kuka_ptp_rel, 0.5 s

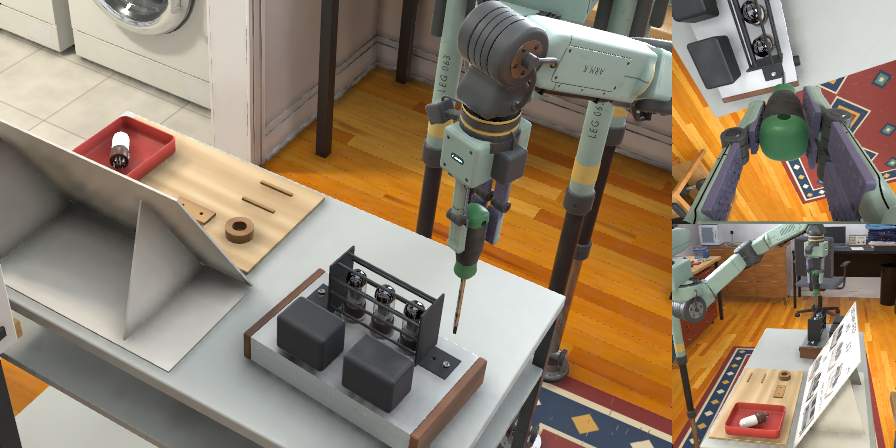R joints -55 116 70 73 69 115 86, 739 120 261, 1 0 -100, -91 41 0, 31. Torso joints 607. Base. Camera 1631 356 1037, -69 -32 -65, -45 89 4

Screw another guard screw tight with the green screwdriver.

PTP_REL {A1 -3.90, A2 7.79, A3 1.78, A4 8.14, A5 -11.40, A6 -4.97, A7 -64.99}
GRIP(19.4)
